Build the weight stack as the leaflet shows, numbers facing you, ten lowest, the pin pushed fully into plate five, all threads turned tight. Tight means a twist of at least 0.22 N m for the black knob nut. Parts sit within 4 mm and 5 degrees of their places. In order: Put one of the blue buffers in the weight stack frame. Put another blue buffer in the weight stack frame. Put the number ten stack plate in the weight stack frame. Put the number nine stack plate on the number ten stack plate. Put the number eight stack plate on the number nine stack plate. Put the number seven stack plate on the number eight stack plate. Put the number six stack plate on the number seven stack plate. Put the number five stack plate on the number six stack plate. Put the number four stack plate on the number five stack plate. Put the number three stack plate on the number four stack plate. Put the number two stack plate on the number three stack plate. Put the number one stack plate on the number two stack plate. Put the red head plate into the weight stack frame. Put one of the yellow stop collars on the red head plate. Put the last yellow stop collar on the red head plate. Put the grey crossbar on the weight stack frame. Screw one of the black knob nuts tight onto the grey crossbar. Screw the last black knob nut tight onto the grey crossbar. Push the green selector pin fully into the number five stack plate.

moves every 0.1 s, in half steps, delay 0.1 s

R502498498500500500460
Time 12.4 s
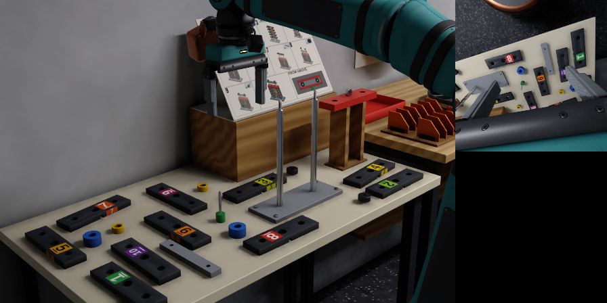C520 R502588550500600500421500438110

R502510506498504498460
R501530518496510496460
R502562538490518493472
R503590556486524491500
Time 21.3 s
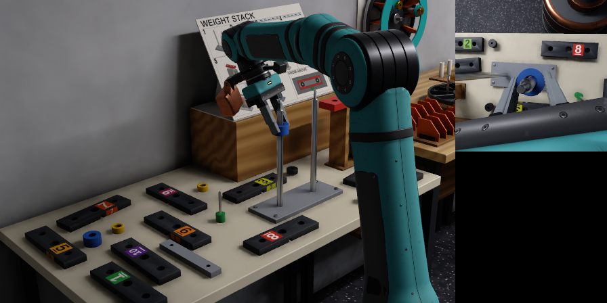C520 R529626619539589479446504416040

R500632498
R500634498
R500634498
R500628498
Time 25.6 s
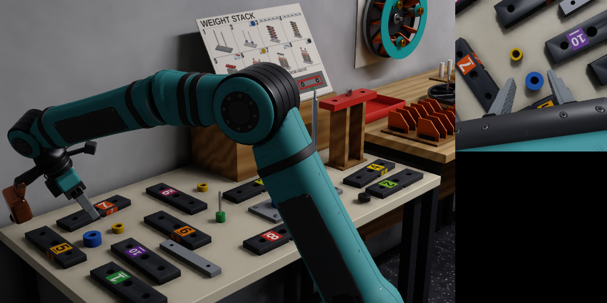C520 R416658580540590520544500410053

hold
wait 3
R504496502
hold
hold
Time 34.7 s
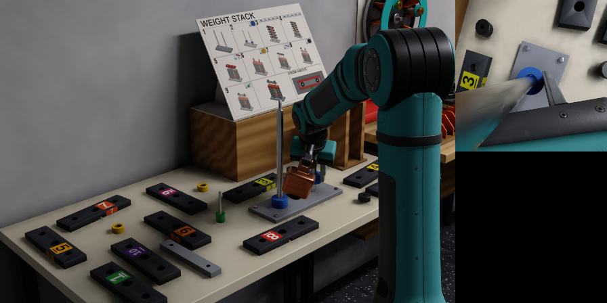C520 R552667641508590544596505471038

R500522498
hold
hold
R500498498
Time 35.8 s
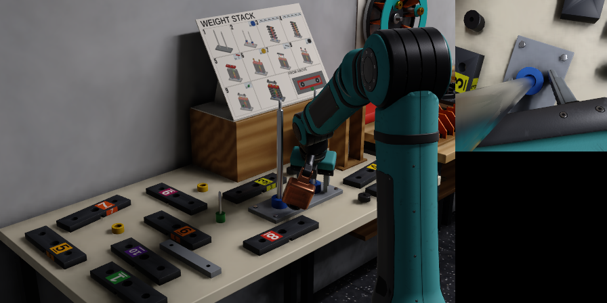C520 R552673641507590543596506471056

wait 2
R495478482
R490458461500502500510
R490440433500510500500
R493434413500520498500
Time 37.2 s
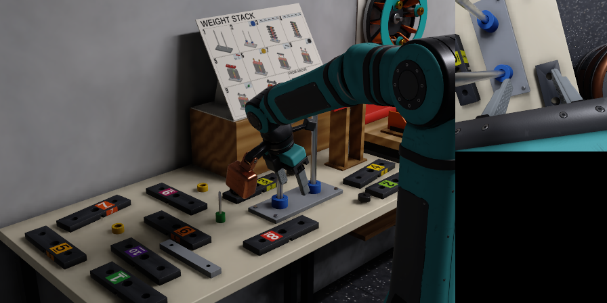C520 R533654598528593525557505418066

R359500404489578517500
R357500403491578517500
R355500405493576518500
R355502405495576518500
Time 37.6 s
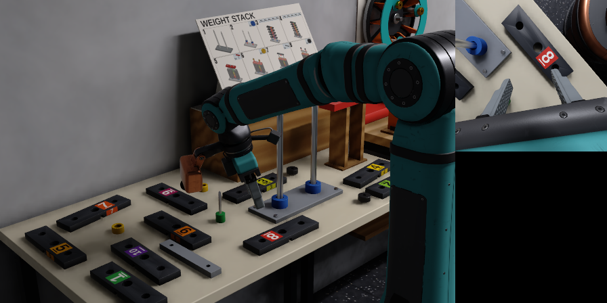C520 R509654582527596508515504401066

R353502409497576520500
R351506413499576522500
R346510423503576522500
R344514431505574522500
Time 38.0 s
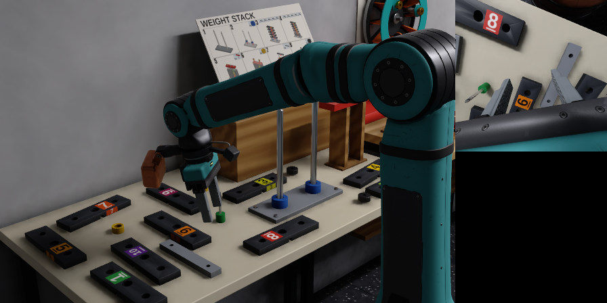C520 R484655567517598497470503405066

R345520443507572520500
R352522453509566521500
R376518467509554517500
R407516479507540514500
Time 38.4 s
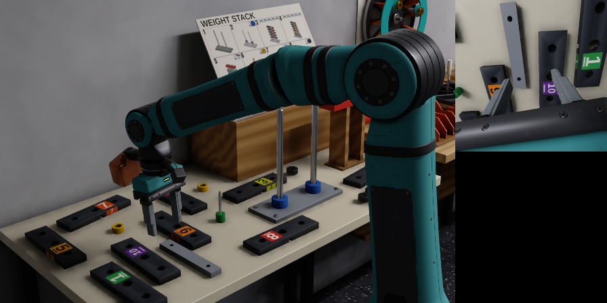C520 R459658558505600498434502425066

R445508489
R474504496502510506500
hold
hold
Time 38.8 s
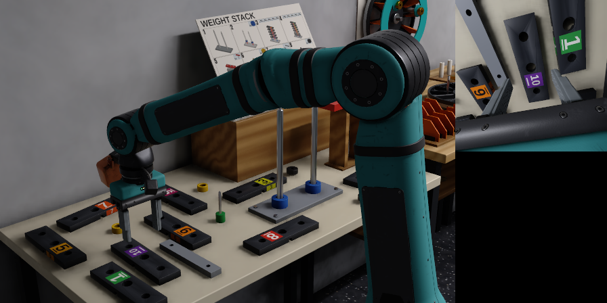C520 R449660556500600500424500435066

hold
hold
hold
R504498502
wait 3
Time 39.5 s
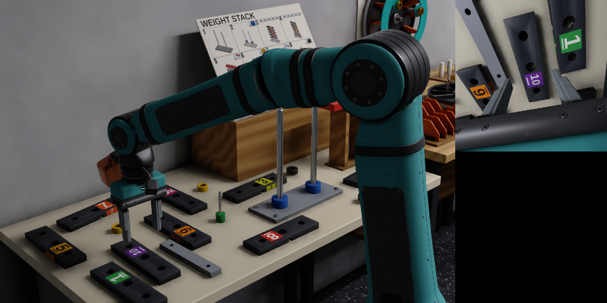C520 R449660556500600500424500435066

hold
R502526498
R502552498
R500576500
R500580500
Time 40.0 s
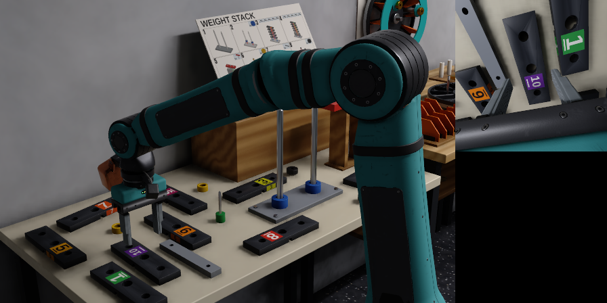C520 R449664556500600500424500435066

R502566500
R502548498
R502524498
hold
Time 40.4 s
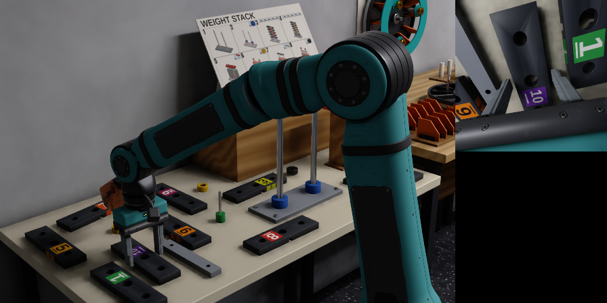C520 R449676556500600500424500435066

hold
R502498500500500500460
R502498500500500500460
R502498500500500500460
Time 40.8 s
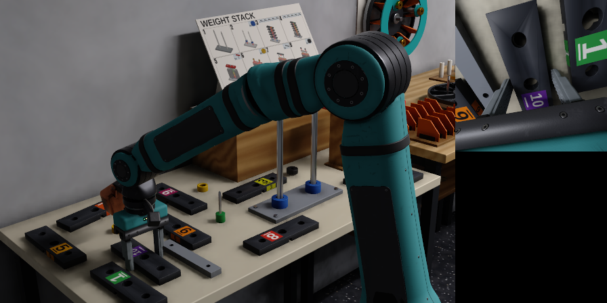C520 R449677556500600500424500435056

R502498500500500500490
R502498500500500500490
R502498500500500500490
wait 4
R504472500502502500500
R508446504502506500500
R523408515500514500500
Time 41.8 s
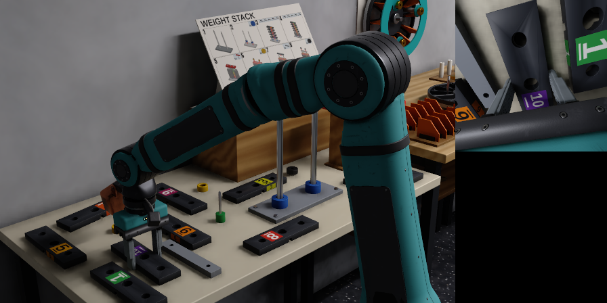C520 R449677556500600500424500435056

R539382526500524500500
R554356539500534502500
R561348546500540500500
R569344550500544500500
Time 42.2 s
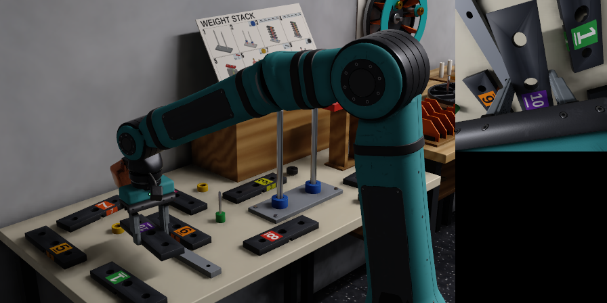C520 R455661560501600499416500445056

R571352552500546500500
R577358559502546500500
R582362563502546500500
R590370569502546500500
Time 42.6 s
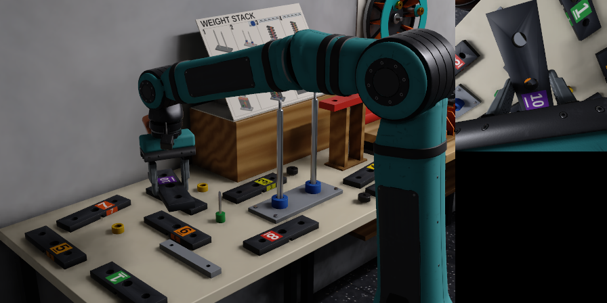C520 R466637569500600499405500470056

R596380574500548500500
R603392580502548500500
R609400585502550500500
R613408589502548500500
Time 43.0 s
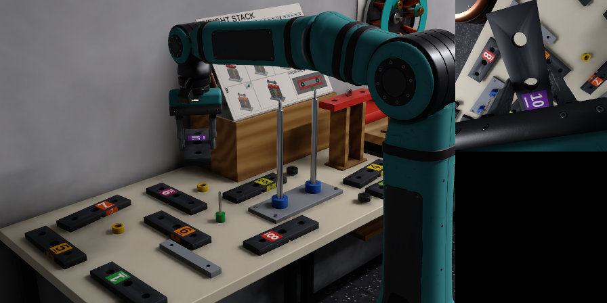C520 R482618581500600499400500498056

R615414591502548498500
R617418593502548498500
R617420593502548498500
R617420593502548500500
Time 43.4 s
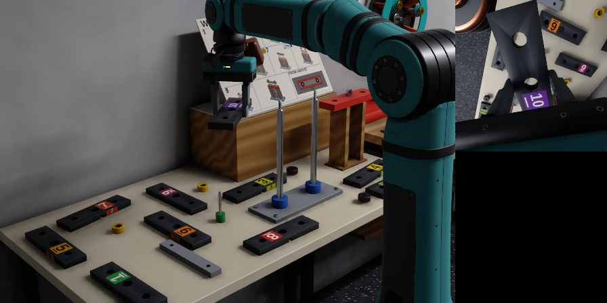C520 R501604597500600500404500526056

R617422593502548500500
R617432595502550498500
R617448595500550498500
R611488593500546498500
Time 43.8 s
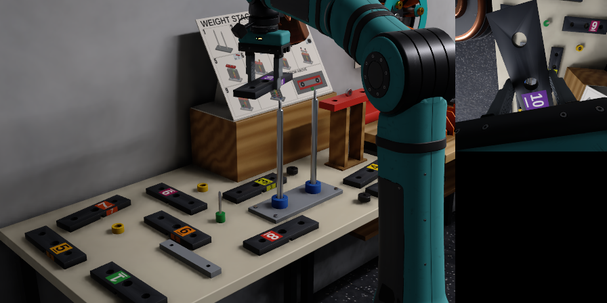C520 R521593613500600500415500553056

R601526584500540500500
R575550560500528500500
R546552535500518500500
R519532513
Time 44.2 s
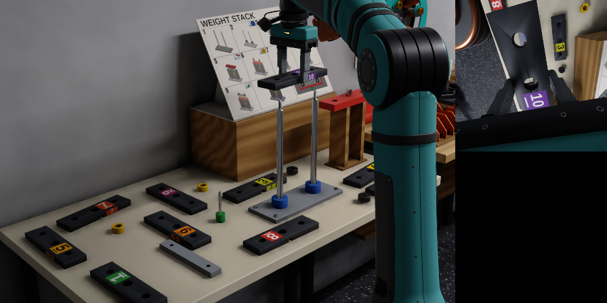C520 R538596628500600500431500572056

R506510502
hold
hold
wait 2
R498490496
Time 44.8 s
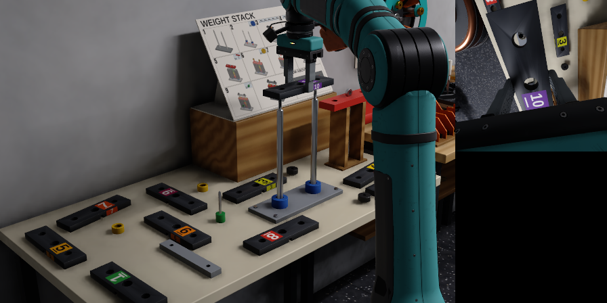C520 R541601630500600500433500575056

R498490494
hold
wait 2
R498506496
R498520496
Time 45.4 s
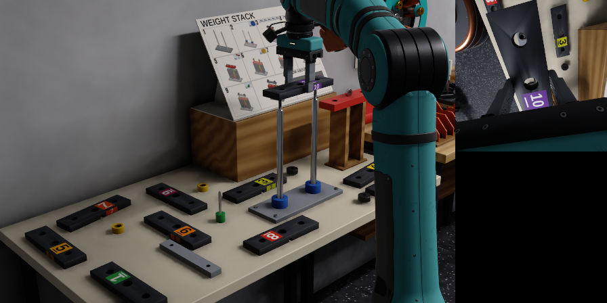C520 R541601630500600500433500575056

R500528498
R502522500
R506514502
R506510502
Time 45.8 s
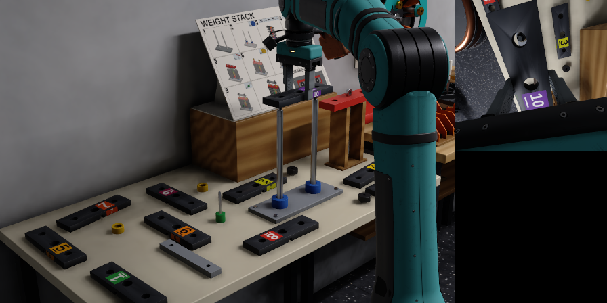C520 R541607630500600500433500575056

R504508502
R502508498
R502504498
hold
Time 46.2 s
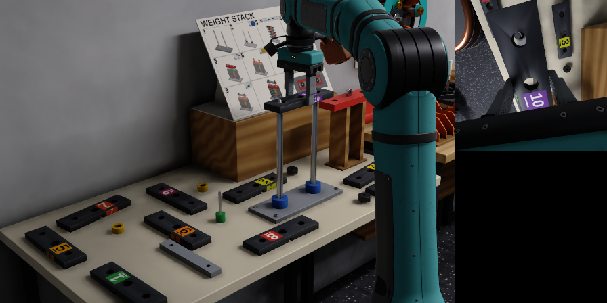C520 R541610630500600500433500575056

hold
R508504502491500510512
R514502509481500521500
R523500517468500534500
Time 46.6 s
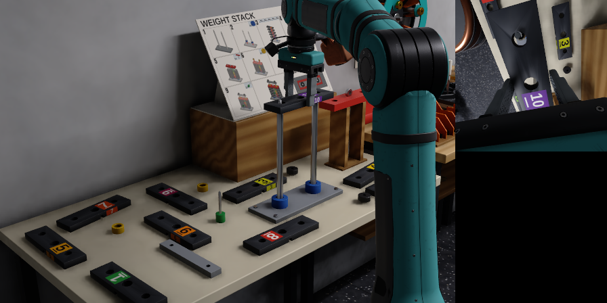C520 R542610631497600498433500575068

R527496524461500544500
R529492526457500548500
R531488524457500548500
R525488521461500542500
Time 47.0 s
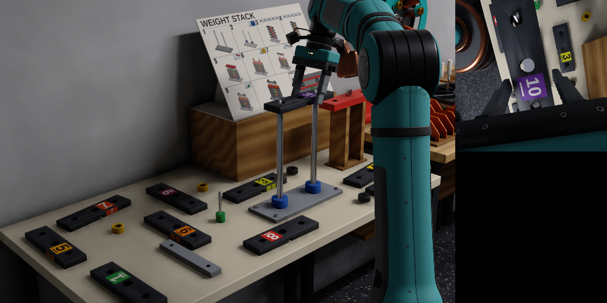C520 R546610635473593476434500575068

R521488515470500532500
R512492507483500521500
R504494500491500510460
R500496496498500502460
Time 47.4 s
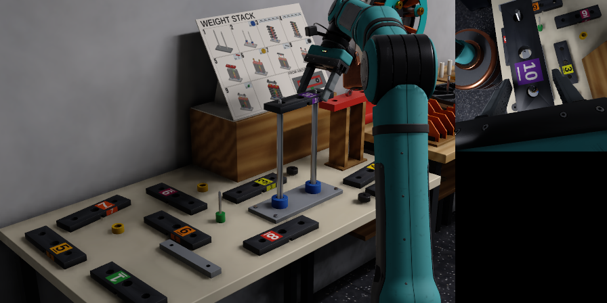C520 R549609638457581461433500575067

R500496498500500500460
R500496498500500500490
R500496498500500500490
R496494494500500500490
R492492492
hold
R494492492
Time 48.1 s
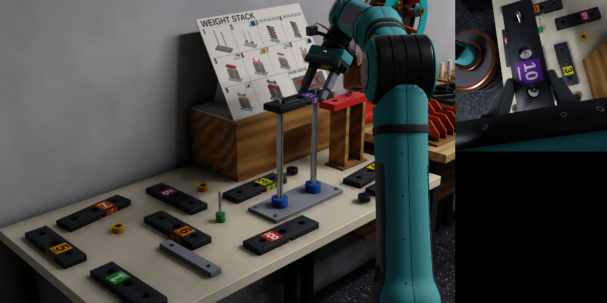C520 R549609638456581461433500575056

hold
hold
hold
R502496498
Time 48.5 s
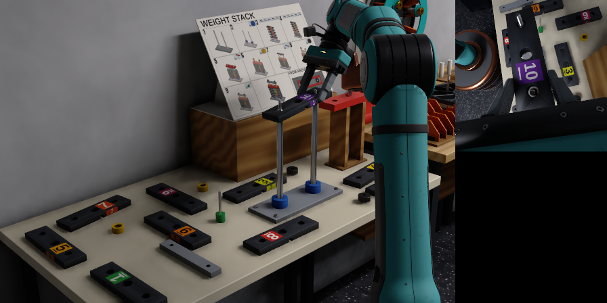C520 R548609637457581461433501574056

R502504500
R504516500
R504526502
R506532502
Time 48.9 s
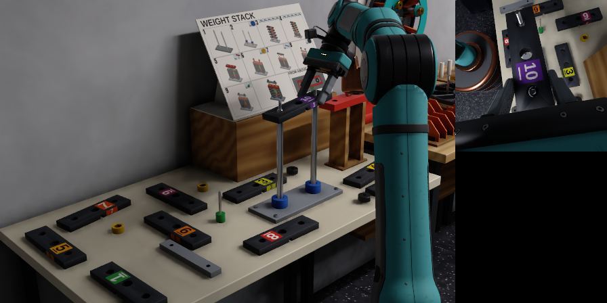C520 R548611637456580460433500574056

R506534502500502498500
R506554502496502496500
R506574502494500494500
R506588502494500494500
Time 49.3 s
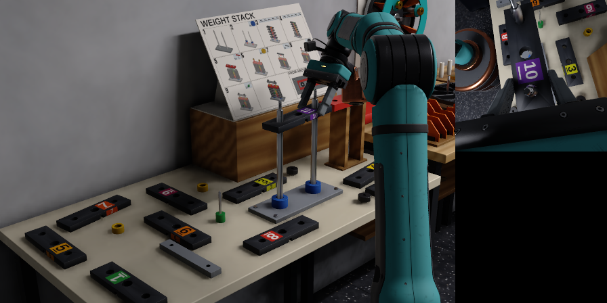C520 R549620637457581460434502575056

R506600502
R506604500
R504608500498500500500
R504608500
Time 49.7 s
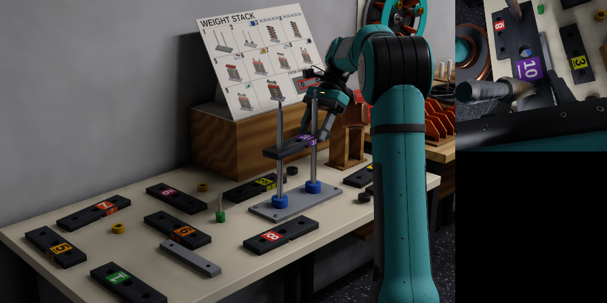C520 R549638638459581458434505575056

R504606500
R506602500
R506596500
R506576500
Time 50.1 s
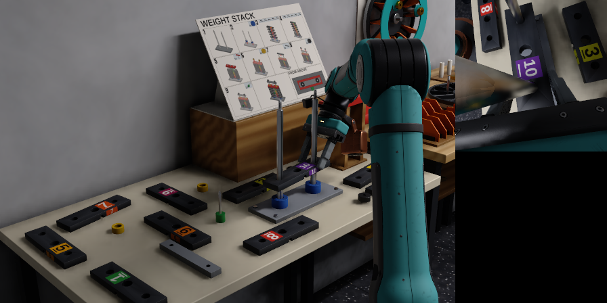C520 R550658638459581458434506575056

R504554500
R504528500
hold
hold
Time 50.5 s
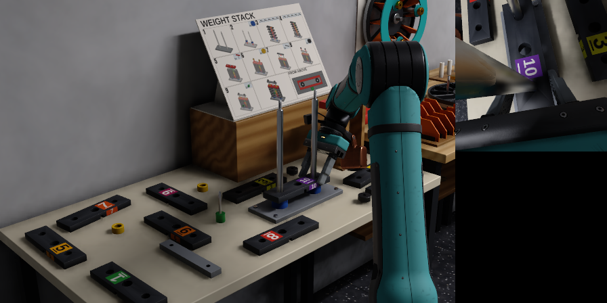C520 R550666638458580458434504575056

R500498498500500500500
hold
hold
hold
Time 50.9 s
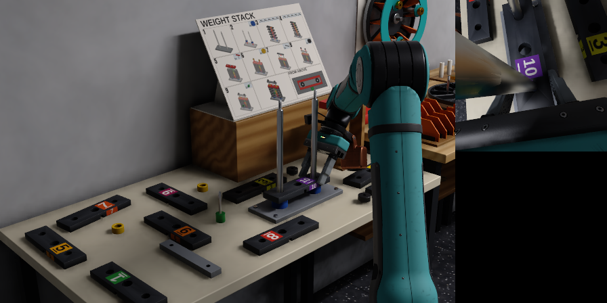C520 R550666638457580458434503575056

R500496498500500500500
hold
hold
hold
R500496498500500500500
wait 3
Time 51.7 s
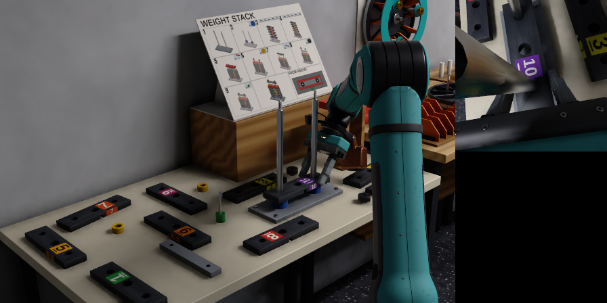C520 R550666638457580459434502575056

hold
R500496498500500500512
hold
hold
hold
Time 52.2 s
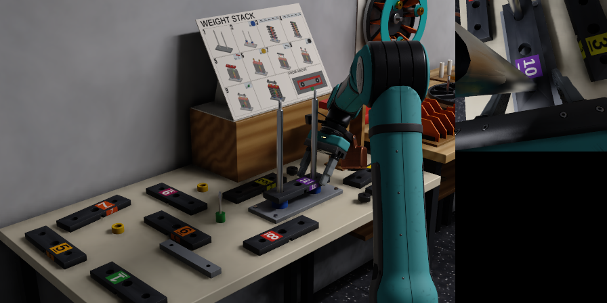C520 R550666638457580459434502575068

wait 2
R510478505498502492500
R519456513499504490497
R527422524505512486500
R530396528511522485500
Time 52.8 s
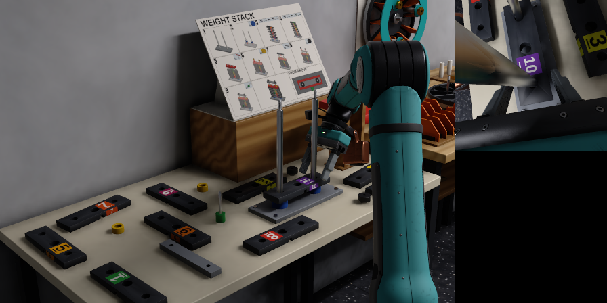C520 R552662640459582459435505576065

R534370530515532479500
R536356530517540475500
R536350530518542471500
R536350530518544469500
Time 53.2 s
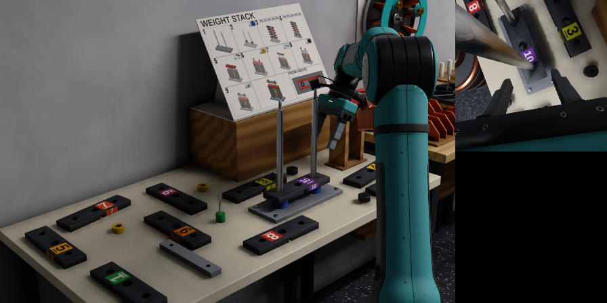C520 R558641646464589474451506587065

R536348530516542467500
R534346528514542467500
R525346523512536465500
R509350517510526465500
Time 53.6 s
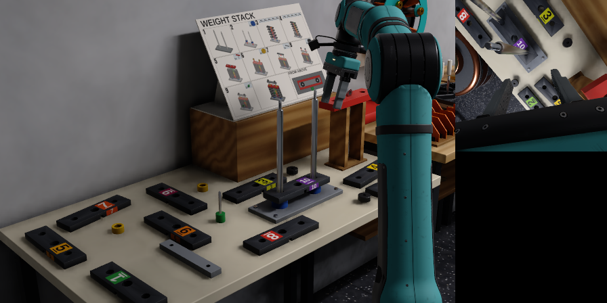C520 R564615651477597490476504597065

R478372503510506465500
R447402487510486469500
R408448471510460475500
R380488457507440482500
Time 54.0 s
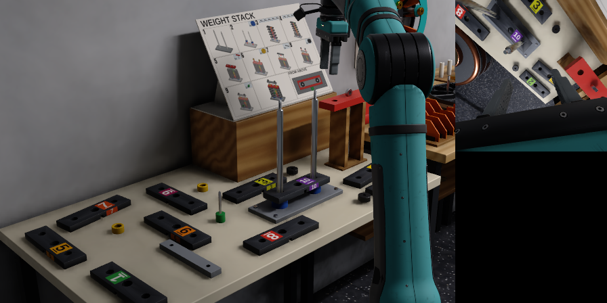C520 R560594652497600497479502598065

R365526450505426490500
R363546448504422496500
R363558446502422498500
R365562446502422500500
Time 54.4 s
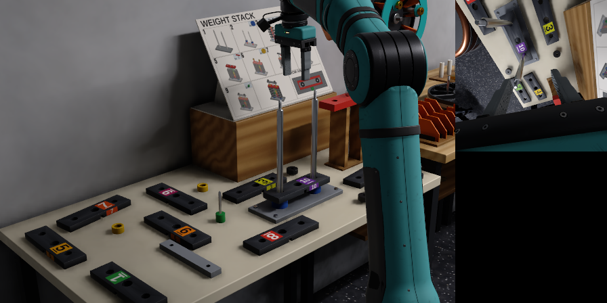C520 R538598644504600501441502581065

R363564446502420502500
R365566448502420502500
R365568450502420502500
R364574456500422502500
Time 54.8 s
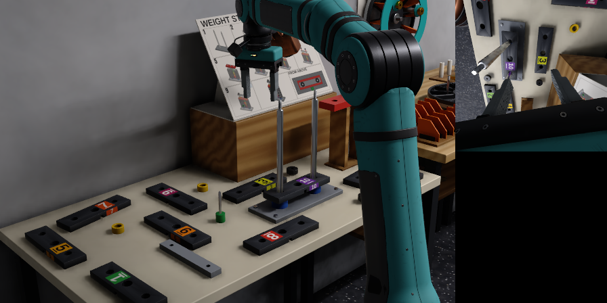C520 R514610635504600503411502545065

R366580464500422502500
R369588472498422504500
R375596483498422504500
R380602495498424502500
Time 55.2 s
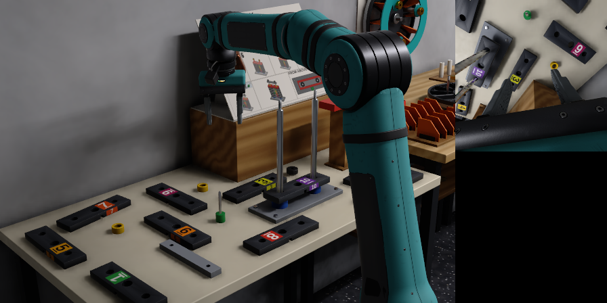C520 R492624629501600504400502499065

R385608505498426502500
R391614516496430502500
R400616524496434502500
R412612531496440500500
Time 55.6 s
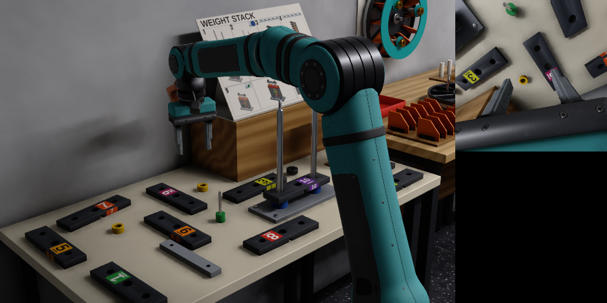C520 R472642631500600502410501457065

R432594528496452500500
R453572523498466500500
R475540515498482500500
hold
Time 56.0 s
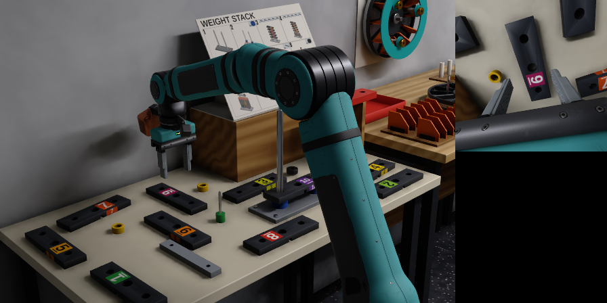C520 R461658635500600500425500434065

hold
hold
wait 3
R502498500
hold
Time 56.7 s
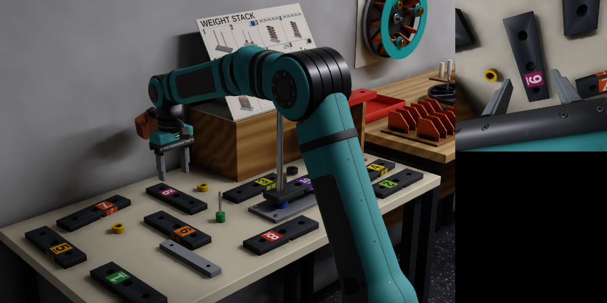C520 R460660636500600500426500432065

hold
hold
R500524498
R500552498
R500576498
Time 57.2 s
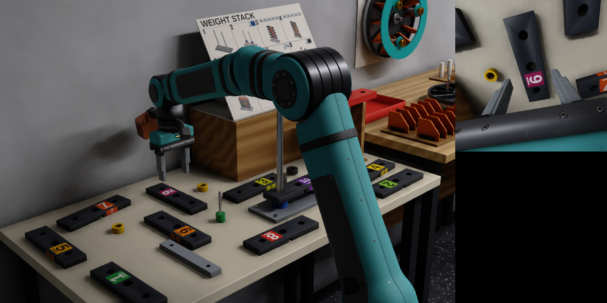C520 R460660636500600500426500432065

R500580498
R500566498
R500546498
R500524498
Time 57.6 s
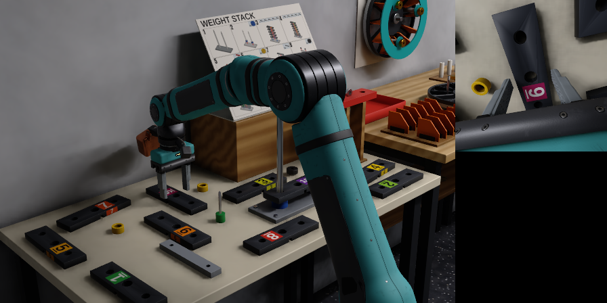C520 R460674636500600500426500432065

hold
hold
R502498498502498500460
R502496498502498500460
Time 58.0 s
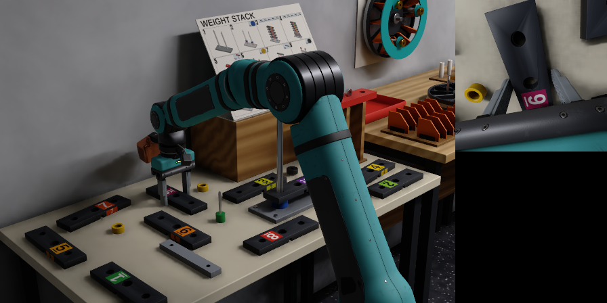C520 R460677636500600500426500432065

R500496498500500500460
R500496498500500500490
R500496498500500500490
R500496498500500500490
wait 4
R502474498500502500500
R506448498500504500500
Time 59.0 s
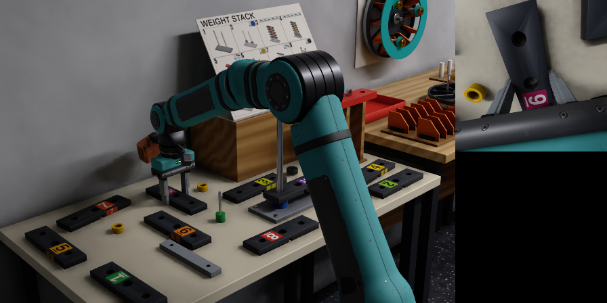C520 R460677636500600500427500432056

R516412495502514502500
R527386490502524502500
R539360486502534502500
R547350485502542500500
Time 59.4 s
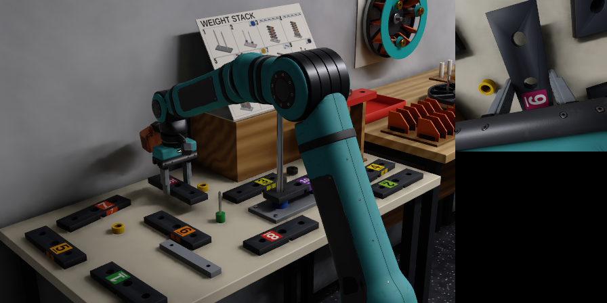C520 R462667635500600500422500437056

R553344485502546500500
R555346485502548500500
R559350485502548500500
R567354486502550500500
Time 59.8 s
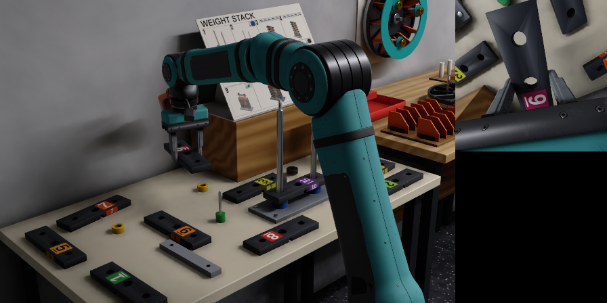C520 R470643633500600501408500460056

R579360489502554500500
R589366489502556500500
R599376492502556500500
R611386494500558500500
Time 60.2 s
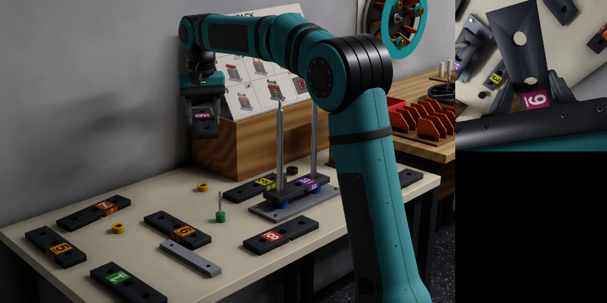C520 R483620631500600502400500491056

R620396497500558500500
R628406500500560500500
R632414502500558500500
R634418502500558500500
